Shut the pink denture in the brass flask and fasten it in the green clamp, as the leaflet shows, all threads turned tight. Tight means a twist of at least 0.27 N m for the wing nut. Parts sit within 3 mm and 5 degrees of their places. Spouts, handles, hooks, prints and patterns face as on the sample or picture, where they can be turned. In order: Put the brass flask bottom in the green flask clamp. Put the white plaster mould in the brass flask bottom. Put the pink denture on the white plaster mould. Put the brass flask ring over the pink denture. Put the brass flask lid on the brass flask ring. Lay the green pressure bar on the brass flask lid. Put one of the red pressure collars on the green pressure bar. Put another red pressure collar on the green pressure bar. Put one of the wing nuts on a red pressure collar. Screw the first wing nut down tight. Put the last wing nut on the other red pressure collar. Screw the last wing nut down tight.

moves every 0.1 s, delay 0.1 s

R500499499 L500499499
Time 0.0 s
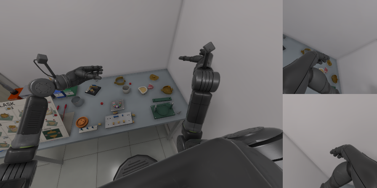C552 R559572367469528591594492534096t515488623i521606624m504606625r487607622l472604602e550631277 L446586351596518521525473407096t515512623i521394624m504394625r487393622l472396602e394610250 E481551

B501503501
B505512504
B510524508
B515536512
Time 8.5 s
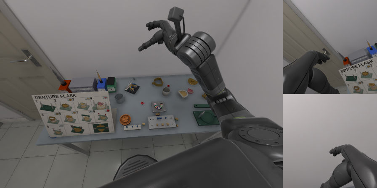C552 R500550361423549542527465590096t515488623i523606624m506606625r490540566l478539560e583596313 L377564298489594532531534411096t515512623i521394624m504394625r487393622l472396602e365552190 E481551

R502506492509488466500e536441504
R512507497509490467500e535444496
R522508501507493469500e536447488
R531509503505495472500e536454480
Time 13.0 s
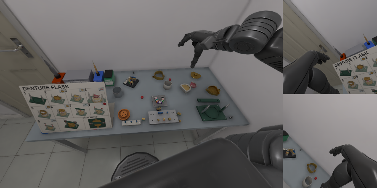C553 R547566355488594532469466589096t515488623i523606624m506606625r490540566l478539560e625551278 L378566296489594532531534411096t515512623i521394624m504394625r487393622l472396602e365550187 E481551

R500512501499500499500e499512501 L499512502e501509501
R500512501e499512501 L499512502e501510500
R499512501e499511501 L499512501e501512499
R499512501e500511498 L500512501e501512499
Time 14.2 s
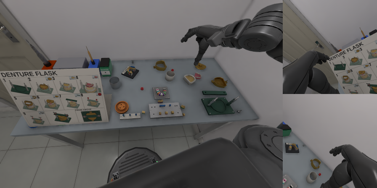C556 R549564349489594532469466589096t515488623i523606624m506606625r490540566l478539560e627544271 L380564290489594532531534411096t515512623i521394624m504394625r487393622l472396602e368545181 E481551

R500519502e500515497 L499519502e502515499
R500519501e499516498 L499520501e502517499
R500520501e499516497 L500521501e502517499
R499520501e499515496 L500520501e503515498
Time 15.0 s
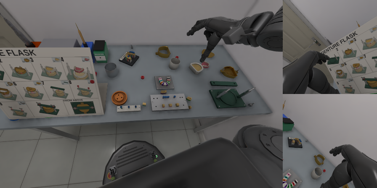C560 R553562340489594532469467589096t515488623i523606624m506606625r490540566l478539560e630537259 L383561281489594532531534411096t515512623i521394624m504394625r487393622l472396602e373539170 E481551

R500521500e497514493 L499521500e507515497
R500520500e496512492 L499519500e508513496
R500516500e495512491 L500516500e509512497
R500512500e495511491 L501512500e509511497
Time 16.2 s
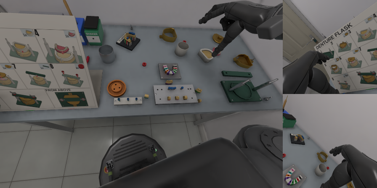C565 R557555329489594533470465589096t515488623i523606624m506606625r490540566l478539560e630527241 L387555271489594533530534411096t515512623i521394624m504394625r487393622l472396602e382529157 E481551

R500500501 E471494
E439487
E407480
E387476
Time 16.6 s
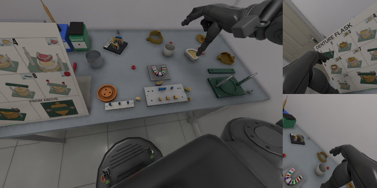C562 R542555336484594531457465583096t515488623i523606624m506606625r490540566l478539560e627528261 L382556254484594531543534417096t515512623i521394624m504394625r487393622l472396602e395530141 E472550

E385476
E401480
E433486
hold
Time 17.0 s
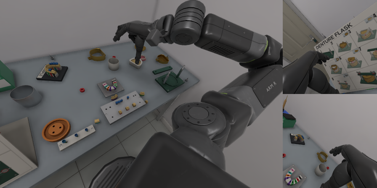C551 R489559344472594520424465555096t515488623i523606624m506606625r490540566l478539560e600532315 L384559198472594520576534445096t515512623i521394624m504394625r487393622l472396602e446533103 E445544

hold
hold
hold
hold
hold
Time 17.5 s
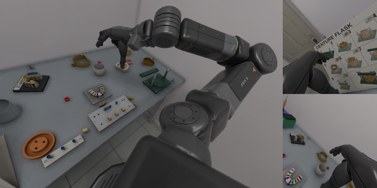C549 R480560343470594518420465549096t515488623i523606624m506606625r490540566l478539560e593533323 L387560189470594518580534451096t515512623i521394624m504394625r487393622l472396602e457534099 E440543

R504502507501503498500
R509506515501506496500
R515510525503511495500
R521513534504514494500
R526516542505517494500
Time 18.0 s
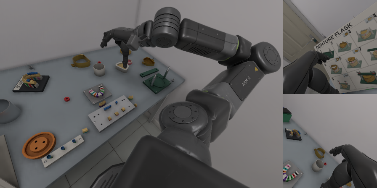C549 R484562349476595522422468554096t515488623i523606624m506606625r490540566l478539560e593531322 L387560189471594518580534451096t515512623i521394624m504394625r487393622l472396602e457534099 E440543

R530518547505518496500
R531519550503518498500
R532519551501518500500
R532520551500517501500
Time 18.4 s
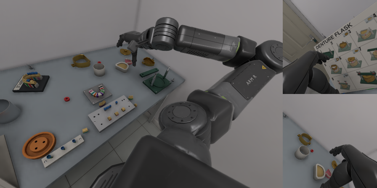C549 R496569367488594531436468570096t515488623i523606624m506606625r490540566l478539560e595528318 L387560189471594518580534451096t515512623i521394624m504394625r487393622l472396602e457534099 E440543

R532520550500517501500
R532519550500517501500
R531519550500517502500
R532519551499517502500e495511511
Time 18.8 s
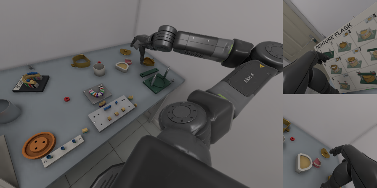C549 R509577387494594533454468583096t515488623i523606624m506606625r490540566l478539560e595528318 L387560189471594518580534451096t515512623i521394624m504394625r487393622l472396602e457534099 E440543

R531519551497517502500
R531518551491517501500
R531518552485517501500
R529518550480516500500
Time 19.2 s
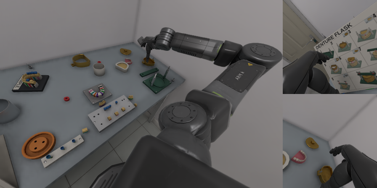C549 R523585407498596528476472593096t515488623i523606624m506606625r490540566l478539560e592532324 L388559189471594518580534451096t515512623i521394624m504394625r487393622l472396602e457534099 E440543

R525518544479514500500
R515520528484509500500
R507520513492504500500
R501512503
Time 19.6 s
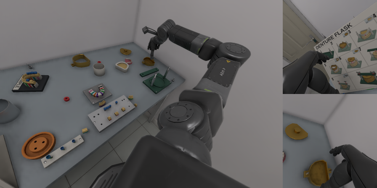C549 R534593423501600502495498600096t515488623i523606624m506606625r490540566l478539560e583539335 L387559189470594518580534451096t515512623i521394624m504394625r487393622l472396602e457534099 E440543

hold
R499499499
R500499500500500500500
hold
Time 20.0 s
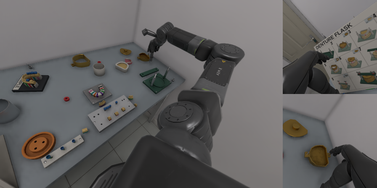C549 R534596424501600500495500600096t515488623i523606624m506606625r490540566l478539560e582540336 L387559189470594518580534451096t515512623i521394624m504394625r487393622l472396602e457534099 E440543

hold
R494498505
R489498513500501500500
R483498521
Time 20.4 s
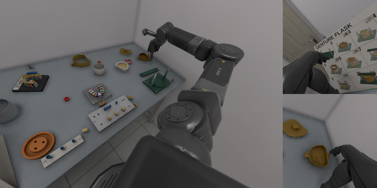C549 R534596425501600500495500600096t515488623i523606624m506606625r490540566l478539560e581541337 L387559189470594518580534451096t515512623i521394624m504394625r487393622l472396602e457534099 E440543

R481499525500501500500
R482499522
R487499516501501500500
R493498508
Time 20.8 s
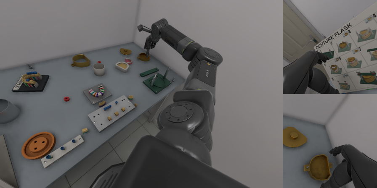C549 R527596434500600499497501600096t515488623i523606624m506606625r490540566l478539560e572551344 L388560189471594518580534451096t515512623i521394624m504394625r487393622l472396602e457534099 E440543

hold
hold
hold
hold
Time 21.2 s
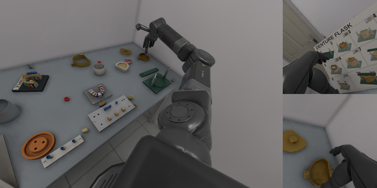C549 R526596436500600500497500600096t515488623i523606624m506606625r490540566l478539560e569553345 L387559189471594518580534451096t515512623i521394624m504394625r487393622l472396602e457534099 E440543

hold
hold
R500497499
hold
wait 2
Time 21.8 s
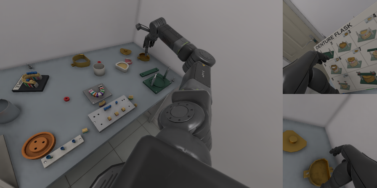C549 R526596436500600500497500600096t515488623i523606624m506606625r490540566l478539560e569553345 L387560189471594518580534451096t515512623i521394624m504394625r487393622l472396602e457534099 E440543

R500506500500500501500t500502501i500498501m500498500
R500514500t500504501i500496501r500500499l501500499
R500521499t500501501i500498501
R500522499
R499519499
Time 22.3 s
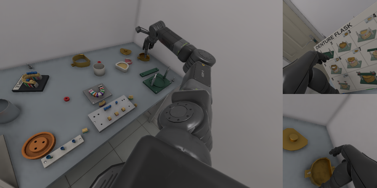C549 R526601436500600500497500600096t515490624i523602625m506605625r490540566l479539559e570553345 L387560189471594518580534451096t515512623i521394624m504394625r487393622l472396602e457534099 E440543

R499513499r500500501
R500507499
hold
hold
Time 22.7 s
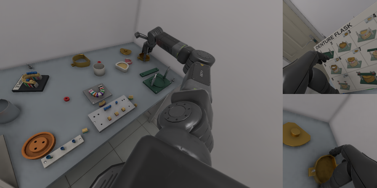C549 R526607436499600500497500600096t515490624i523603625m506605625r490540566l479539559e570554345 L387560189471594518580534451096t515512623i521394624m504394625r487393622l472396602e457534099 E440543

Rt500505501i500498500m500497500
Rt500507501i500492500m500492500
Rt500507500i501495500m500490500
Rt500505500m500495500
Rt500507501i500496501m500497500r500500499
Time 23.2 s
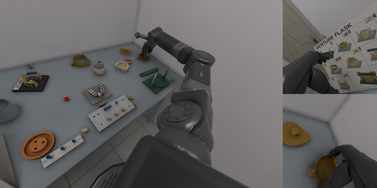C549 R526607436500600500497500600088t515495624i523598625m506598625r490540566l479539559e570554345 L387560189471594518580534451096t515512623i521394624m504394625r487393622l472396602e457534099 E440543

Rt500525502i499487502m500489500r500500497l500501498
Rt501542499i498479501m500481499l500500497
Rt502546497i498477501m500478498r500500497
R499497500t502546496i499475501m500476498r500500497l501500498
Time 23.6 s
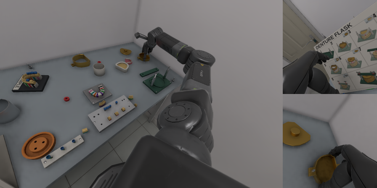C549 R526607436500600500497500600084t515498625i523597626m506597625r490540564l479539557e570554345 L387560189471594518580534451096t515512623i521394624m504394625r487393622l472396602e457534099 E440543

R499491500t503546495i499475500r500500497l501501498
R499483499t503547495r500500497l501501498
R500474499i498475500r500500497l500500498
R500469499
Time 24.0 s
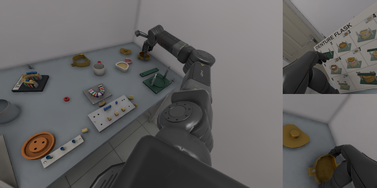C549 R526604436499600500497500600084t515498625i524596625m506597625r490540560l479540554e570554345 L387559189471594518580534451096t515512623i521394624m504394625r487393622l472396602e457534099 E440543

R500472499r500501497l500500498
R500480499
R500489499
Rr499501499l500501499
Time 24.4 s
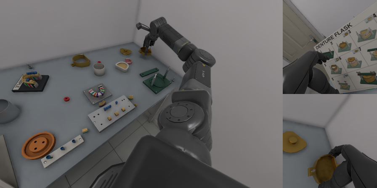C549 R526595436500600500497500600084t515498625i524597625m506597625r491541557l479540552e569553345 L387559189471594518580534451096t515512623i521394624m504394625r487393622l472396602e457534099 E440543

hold
hold
R501496494504497500500r500502499l500501499
R503494487508492499500
R507491478513486498500e536464475
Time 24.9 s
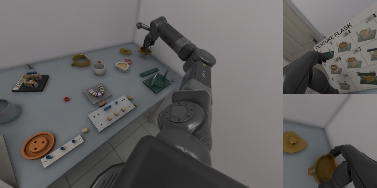C549 R526594435499600502496498600084t515498625i524597625m506597625r490542556l478541551e571552344 L387560189471594518580534451096t515512623i521394624m504394625r487393622l472396602e457534099 E440543

R509489470517481498500e540459467
R511489463518477496500
R511489458516474494500
R511488457510472492500
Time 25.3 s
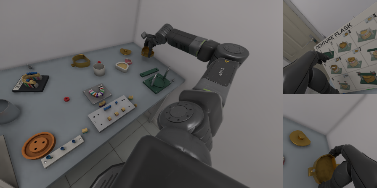C549 R529591426501597523472478593084t515498625i524597625m506597625r490543556l478542551e585537332 L387560189470594518580534451096t515512623i521394624m504394625r487393622l472396602e457534099 E440543

R512488458505471491500
R512487463502474491500
R510487467501477491500e518495473
R509487469500477491500e524518476
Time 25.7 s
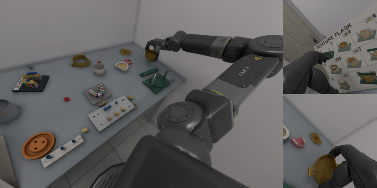C549 R534587410501594533437475574084t516498625i524596625m506597625r490543556l478542551e593523318 L387560189470594518580534451096t515512623i521394624m504394625r487393622l472396602e457534099 E440543

R509488465499474490500e526530476
R511486459499471489500
R511485456497469489500
R512484457494468489500
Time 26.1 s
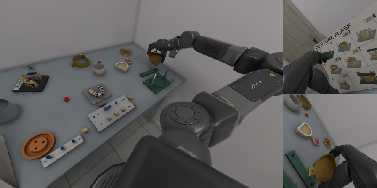C549 R538583396502594534414485548084t516498625i524597625m506597625r490543556l478542551e602531307 L387560189471594518580534451096t515512623i521394624m504394625r487393622l472396602e457534099 E440543

R511485461488469491500
R511485464483471494500
R509489468479473497500
R509496471479475499500
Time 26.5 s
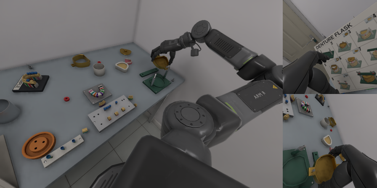C549 R543578380502598522401500510084t516498625i524597625m506597625r490543556l478542551e605537304 L387560189470594518580534451096t515512623i521394624m504394625r487393622l472396602e457534099 E440543

R505516481485482500500
R501536491492491500500
R499546498
R499545500
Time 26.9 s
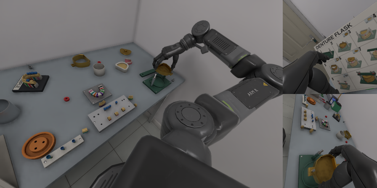C549 R546585371499600502401500486084t516498625i524597625m506597625r490543556l478542551e604540309 L387560189470594518580534451096t515512623i521394624m504394625r487393622l472396602e457534099 E440543

R499535500500500500500
R498524500
R499511499
hold
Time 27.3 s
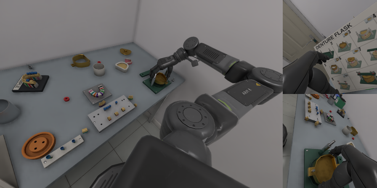C549 R546600371499600501401499486084t516498625i524597625m506597625r490543556l478542551e604543310 L387560189470594518580534451096t515512623i521394624m504394625r487393622l472396602e457534099 E440543

R499498500
hold
hold
hold
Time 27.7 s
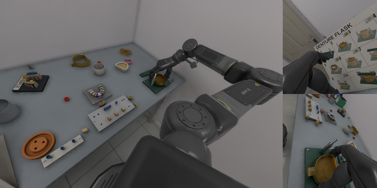C549 R546601371499600501401499486084t516498625i524597625m506597625r490543556l478542551e604543310 L387560189470594518580534451096t515512623i521394624m504394625r487393622l472396602e457534099 E440543

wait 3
R498503500
R498506500501500499500
R498508500
R499506499
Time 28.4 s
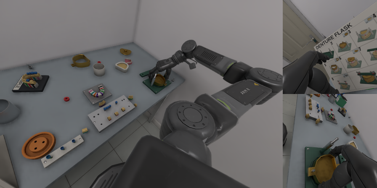C549 R546603371500600501401500486084t516498625i524597625m506597625r490543556l478542551e604543310 L387560189470594518580534451096t515512623i521394624m504394625r487393622l472396602e457534099 E440543

hold
hold
R499500500
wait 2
R499501500t501524501i498487501m501488500
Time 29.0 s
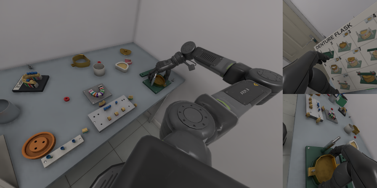C549 R546604371500600502401500486084t516498625i524597625m506597625r490543556l478542551e604544310 L387560189470594518580534451096t515512623i521394624m504394625r487393622l472396602e457534099 E440543

Rt500501500i500500501m500499500
Rt500499500i500501500m500501500
Rt500499500i500501500m500502500
Rt500499501i500502500m500502500
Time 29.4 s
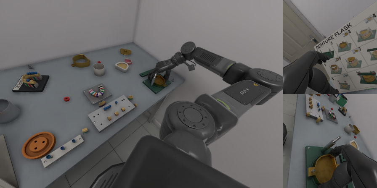C549 R546605371500600502401500486088t516495624i524598625m506598625r490543556l478542551e604544310 L387560189470594518580534451096t515512623i521394624m504394625r487393622l472396602e457534099 E440543

Rt500499500i500503500m500503500
hold
hold
R499495500
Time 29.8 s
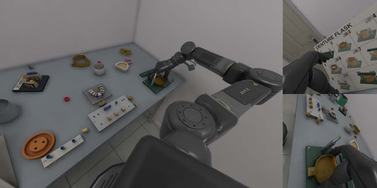C549 R546605371500600502401500486094t516492624i524601625m506601625r490543556l478542551e604544310 L387560189470594518580534451096t515512623i521394624m504394625r487393622l472396602e457534099 E440543

R499487500t502501500
R499475500t500501500
R499462500t499499500r500499502l500499501
R498450500501500500500t498498500i500501500m500501500r500498506l500498505
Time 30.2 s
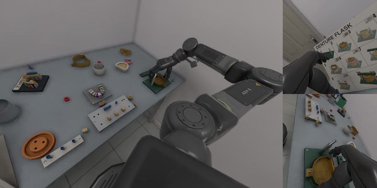C549 R546598371500600502401500486092t517494624i524602625m506601625r490543556l478542551e604543310 L387560189470594518580534451096t515512623i521394624m504394625r487393622l472396602e457534099 E440543

R496443501502500500500r500499504l500499504
R484454504508500500500r500497504l501499506
R465478510518499500500r500498504
R448499515522498500500t500499500l501499504
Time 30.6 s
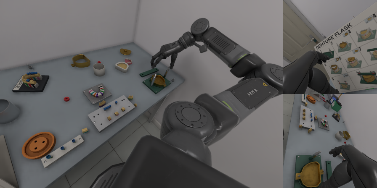C549 R542580372500600509401501486095t515492624i524603625m506602625r490540562l478539557e603539309 L387560189470594518580535451096t515512623i521394624m504394625r487393622l472396602e457534099 E440543

R441508519516498502500l500500502
R440511521508498504500r500500502l500500501
R440512523503498504500r500501501
R440512523499498503500r500501501
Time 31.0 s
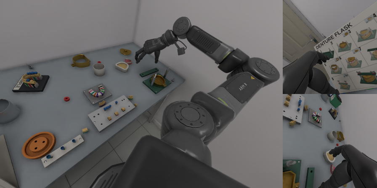C549 R520582381497596528401502483096t515491624i524603625m506602625r490539565l478539559e599540318 L387560189471594518580534451096t515512623i521394624m504394625r487393622l472396602e457534099 E440543

R441511524494499502500
R443511524487499500500r500500501
R447512523480499496500
R459515518481499495500
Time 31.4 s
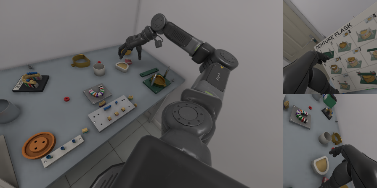C549 R497587390496599516402498482096t515491624i524603625m506602625r490540566l479539559e582547337 L387560189470594518580534451096t515512623i521394624m504394625r487393622l472396602e457534099 E440543

R476518509488499496500
R491514503495500498500
R499507500
hold
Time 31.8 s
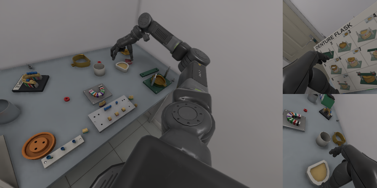C549 R488593393500600500402500481096t515491624i524603625m506602625r490540566l479539559e565555347 L387560189471594518580534451096t515512623i521394624m504394625r487393622l472396602e457534099 E440543

hold
hold
R500505499501501500500t500502500i500497500m500498500
R500512499501503500500t500506502i500497501m500497501r500500499
R501519498500503500500t500502500i500499500m500499500r499500500
